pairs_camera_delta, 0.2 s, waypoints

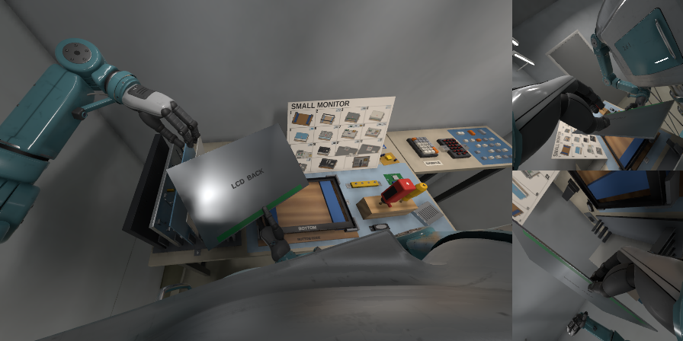R 23 114 520, -31 -91 -26, -50 -8 86, 0, tips 15 40 125, 21 51 126, 3 53 124. L -163 -65 408, 40 67 63, -86 4 50, 20, tips 15 -29 124, 21 -64 125, 5 -64 126. Base. Head -16 54. Camera 714, 0 -58 -81

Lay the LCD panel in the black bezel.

R: position x=+99 y=+39 z=+42 rotation rx=-22.0 ry=+21.3 rz=+8.2 grip=+1 thumb thumb_x=+6 thumb_y=+39 thumb_z=-21 index index_x=-2 index_y=-26 index_z=-15 middle middle_x=+1 middle_y=-11 middle_z=-5 | L: position x=-31 y=+26 z=+110 rotation rx=+4.4 ry=-24.1 rz=-0.8 grip=+1 thumb thumb_x=+0 thumb_y=+0 thumb_z=+0 index index_x=+0 index_y=+0 index_z=+1 | base forward=+0 left=+0 turn_left=+0.0 | head pan=-0.5 tilt=-0.2
